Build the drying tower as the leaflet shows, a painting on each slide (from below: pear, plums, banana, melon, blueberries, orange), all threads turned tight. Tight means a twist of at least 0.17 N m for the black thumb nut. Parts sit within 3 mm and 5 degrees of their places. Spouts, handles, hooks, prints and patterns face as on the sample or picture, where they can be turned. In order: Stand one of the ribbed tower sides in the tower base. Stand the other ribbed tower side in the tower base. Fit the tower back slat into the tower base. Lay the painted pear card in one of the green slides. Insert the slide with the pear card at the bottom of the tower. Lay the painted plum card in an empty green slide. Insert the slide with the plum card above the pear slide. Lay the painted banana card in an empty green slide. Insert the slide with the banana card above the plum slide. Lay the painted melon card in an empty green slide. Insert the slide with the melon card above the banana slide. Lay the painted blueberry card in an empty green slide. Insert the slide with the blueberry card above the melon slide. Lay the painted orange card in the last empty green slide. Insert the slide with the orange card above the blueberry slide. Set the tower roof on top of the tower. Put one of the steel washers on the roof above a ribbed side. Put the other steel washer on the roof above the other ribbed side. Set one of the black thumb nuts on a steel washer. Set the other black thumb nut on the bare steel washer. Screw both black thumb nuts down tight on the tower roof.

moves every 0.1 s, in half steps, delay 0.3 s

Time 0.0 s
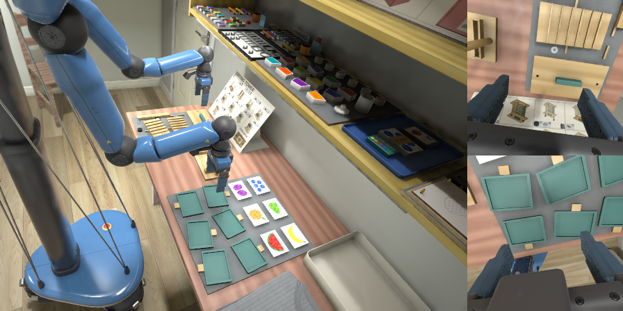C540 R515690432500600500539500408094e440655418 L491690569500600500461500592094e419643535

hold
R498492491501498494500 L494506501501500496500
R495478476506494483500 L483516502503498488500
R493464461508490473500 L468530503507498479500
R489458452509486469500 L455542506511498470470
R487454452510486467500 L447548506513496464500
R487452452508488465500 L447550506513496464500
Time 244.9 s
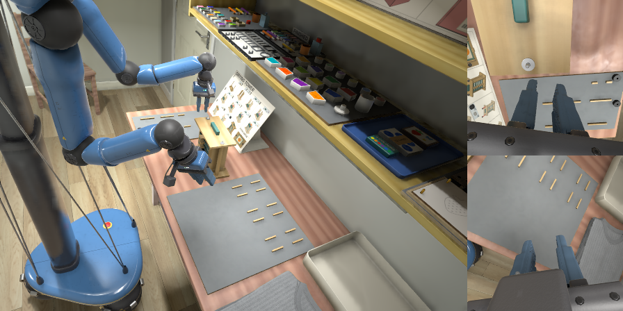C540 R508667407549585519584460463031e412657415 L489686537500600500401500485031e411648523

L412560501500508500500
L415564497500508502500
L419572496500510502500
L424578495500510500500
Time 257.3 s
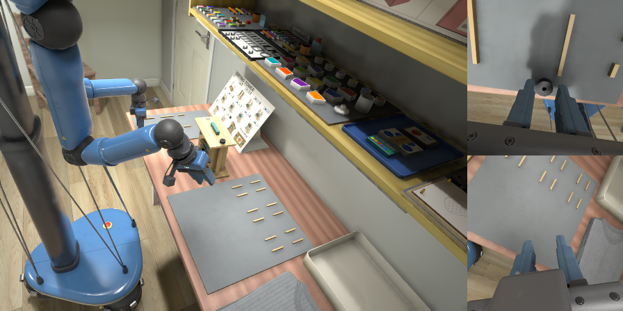C540 R507667407549585519583460463031e412657415 L419735555500600500535500406030e361655505

L500514500
hold
hold
L500498500500500500489
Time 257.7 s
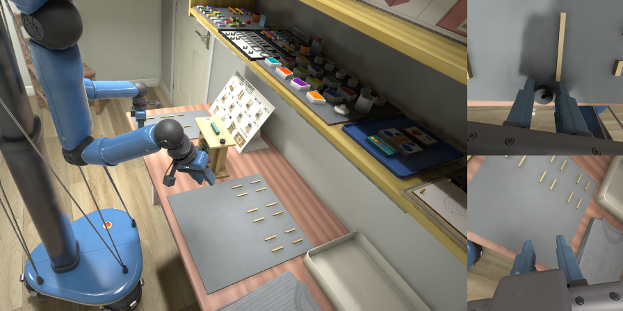C540 R507667407549585519584460463031e412657415 L420739555500600500528500404030e362655506

hold
hold
hold
hold
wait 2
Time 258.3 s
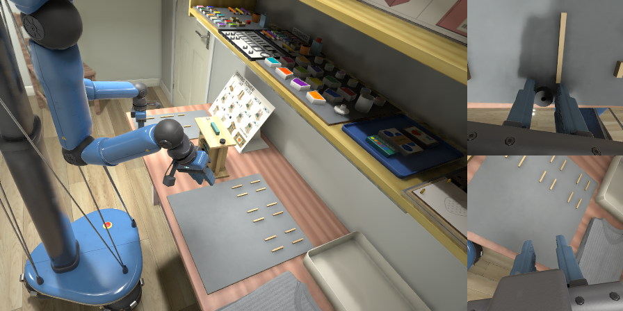C540 R507667407549585519583460463031e412657415 L420739555500600500528500404025e362655506

L498500500500500500494
hold
L500500500
hold
R499500504500498500500 L500496500
R504502521496486501500 L502476500
R506504540492472500500 L508454500
R507506548490466500500 L534442492500506500500
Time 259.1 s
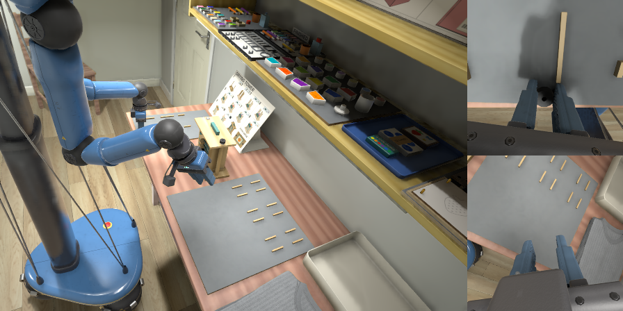C540 R507667407549585519584460463031e412657415 L419739555500600500528500404023e362655505

R508506551488464500500 L564436484500512500500
R508506551487462502500 L581436481498514500500
R508506551489464502500 L587436481498514500500
R508506551490464500500 L589434481500512500500
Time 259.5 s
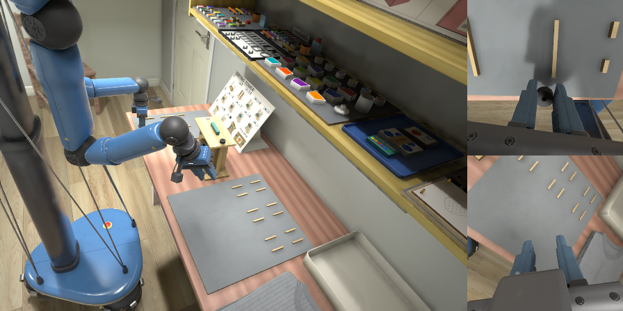C540 R509668417544587523590458488031e414657414 L427727553500600501523501403023e362656508

R508506551490464500500 L587434481500512500500
R507506548489464502500 L585434480498510500500
R505506548489464502500 L584434480498508500500
R505506548490464500500 L586434478500508500500
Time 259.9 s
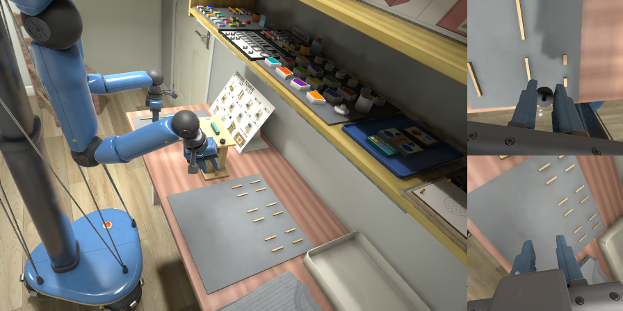C540 R511670429536589527589459517031e420656415 L447712549500600501513501401023e374657516

R507506548490464500500 L586436478500508500500
R507508548489464502500 L586438478498508500500
R507506546490464500500 L586442476498508500500
R505506546490464500500 L591450473500510500500
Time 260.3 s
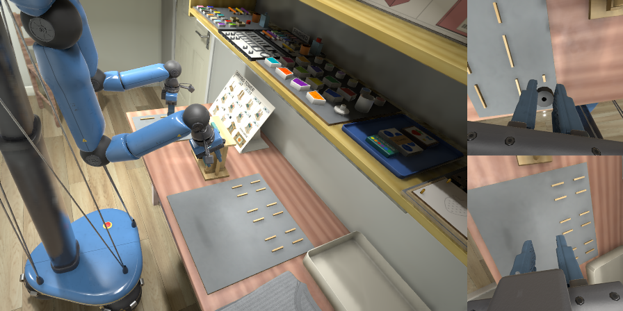C540 R512671438529592528583461541031e426655416 L463699545500600501508501400023e391655521

R503508545489464502500 L594458470500512500500
R505508546490464500500 L596464466500514498500
R505510546488464500500 L594470466500514498500
R505510546487464502500 L575478470498510498500
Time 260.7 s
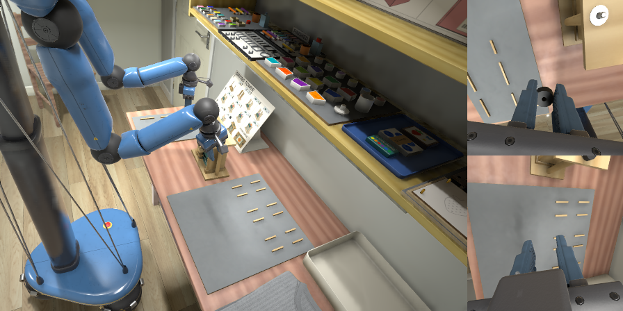C540 R514673450519595527565468568031e433654419 L486687538499600500500500400023e411648523

R506508544489464502500 L551484480498508498500
R506510544490464500500 L526492491
R503510545490464500500
R506510544490464500500 L498498500500500500500
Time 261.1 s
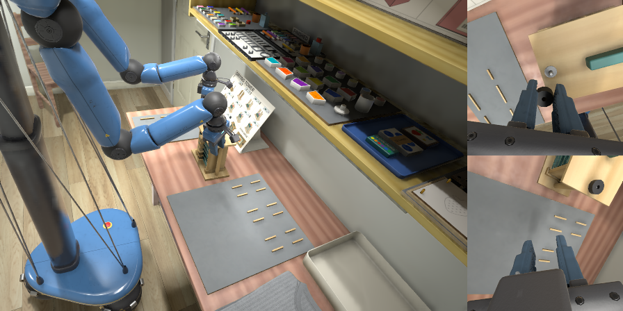C540 R515675459512597522547474585031e439652424 L502682532500600500492500400023e425640522

R508512544490464500500
R508514542490464500500
R510514543490464500500
R510514543490466500500
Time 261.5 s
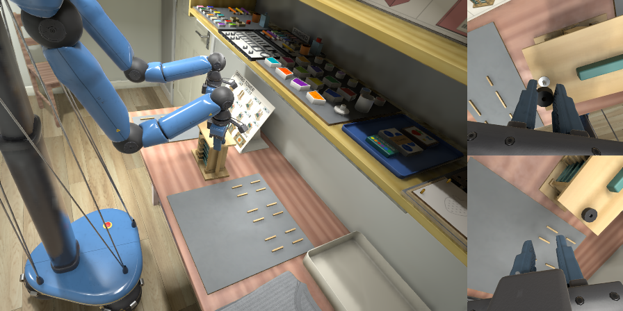C540 R516678470506599516517483597031e445649430 L504681531500600500490500400023e426640522

R510514543488466500500
R508512542487464502500
R508512542489464502500
R508512540492466500500
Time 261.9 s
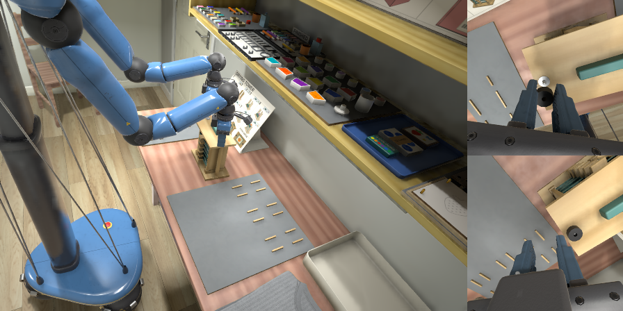C540 R519682480502600508490492599031e451645437 L504681531500600500490500400023e426640522

R509512534492470498500
R506506520494482499500
R501500506
hold
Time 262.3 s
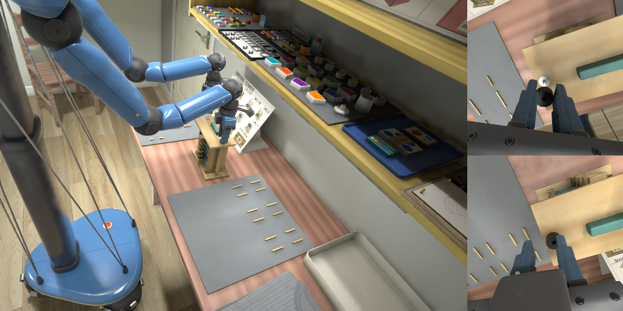C540 R520684488500600502467498594031e456640444 L504681532500600500490500400023e426640522

hold
hold
R500500500
R500504500 L502512500
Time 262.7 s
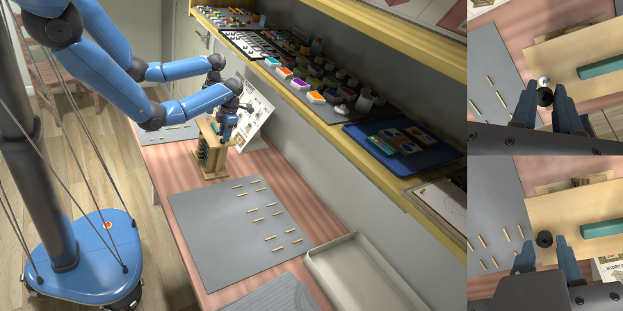C540 R521685489500600500463500593031e456639445 L504681531500600500490500400023e426640522

R498508498 L504534501
R496516497 L502540500
R498524498 L500528498
R498522500500500500487 L500516498
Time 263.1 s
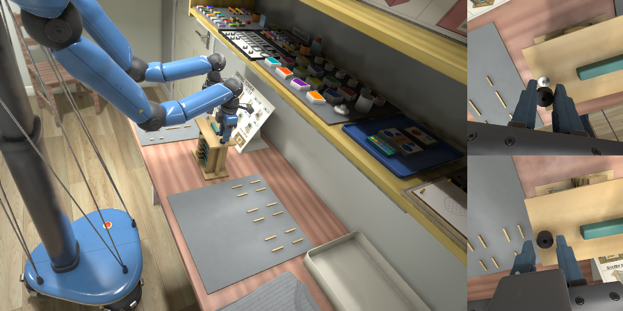C540 R521686489500600500463500593031e456640445 L504683532500600500490500400023e426640522

L498510500
R500502500 L498512500
L500510500
hold
